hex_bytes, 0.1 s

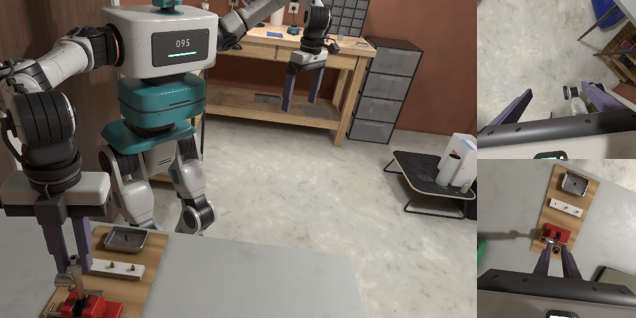R -220 458 379, 0 100 0, 99 0 11, 25. L 238 401 1025, 0 100 0, -73 0 -69, 128. Camera 629, 5 52 85, 99 -10 0

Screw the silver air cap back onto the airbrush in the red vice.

8017F98077FE801597CE5800800800800800800000
